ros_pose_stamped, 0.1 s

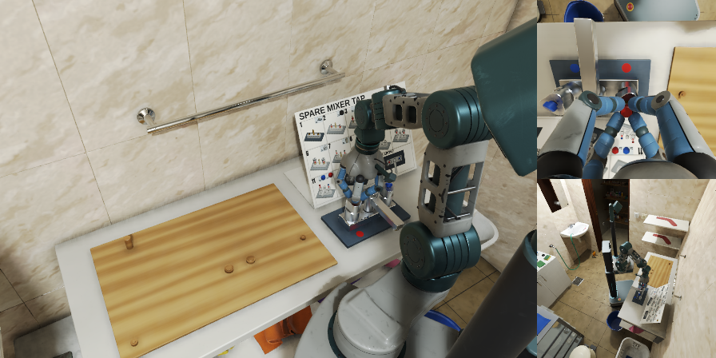R 214 -376 134, 0 0 -100, 98 22 0, 15, tips 0 -17 157, 17 0 157, 0 17 157, -17 0 157. Base. Camera 55 463 916, 34 -66 -67, -88 -47 2
pose: {position: {x: 0.2135, y: -0.3760, z: 0.1343}, orientation: {x: -0.625, y: -0.780, z: 0.001, w: 0.000}}
gripper: {position: 0.0150}
thumb: {thumb_x: 0.0000, thumb_y: -0.0166, thumb_z: 0.1569}
index: {index_x: 0.0168, index_y: 0.0000, index_z: 0.1570}
middle: {middle_x: 0.0000, middle_y: 0.0174, middle_z: 0.1575}
ring: {ring_x: -0.0174, ring_y: 0.0000, ring_z: 0.1572}
base: {forward: 0.0000, left: 0.0000, turn_left: 0.000}

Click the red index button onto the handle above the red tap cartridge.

pose: {position: {x: 0.2136, y: -0.3751, z: 0.1312}, orientation: {x: -0.625, y: -0.780, z: 0.002, w: 0.000}}
gripper: {position: 0.0000}
thumb: {thumb_x: 0.0000, thumb_y: -0.0114, thumb_z: 0.1544}
index: {index_x: 0.0076, index_y: 0.0000, index_z: 0.1525}
middle: {middle_x: 0.0000, middle_y: 0.0074, middle_z: 0.1524}
ring: {ring_x: -0.0079, ring_y: 0.0000, ring_z: 0.1526}
base: {forward: 0.0000, left: -0.0001, turn_left: 0.000}
